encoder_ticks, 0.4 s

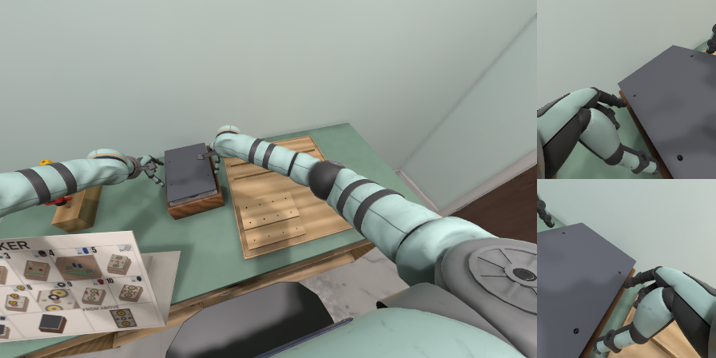R joints 64 16 -51 60 51 -63 72, 632 16 107, -1 26 -97, 100 6 1, 55, tips 15 -8 103, 20 84 105, 5 36 62. L joints 78 53 -94 79 64 -35 86, 625 201 108, 3 -26 -96, -100 -7 -1, 58, tips 15 7 103, 19 -90 104, 5 -36 63. Torso joints 273. Base. Head -17 47. Camera 119 -23 634, 58 -20 -79, -29 -96 3
2777,2227,1465,2726,2633,1327,2872,55,15,-8,103,20,84,105,5,36,62,2934,2652,982,2948,2780,1655,3031,58,15,7,103,19,-90,104,5,-36,63,273,0,0,2048,1852,2583

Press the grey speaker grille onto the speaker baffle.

2784,2237,1475,2749,2651,1298,2878,60,12,-10,103,13,89,104,5,36,62,2950,2669,983,2967,2802,1642,3023,61,13,10,103,13,-90,104,5,-36,62,273,0,0,2048,1853,2583
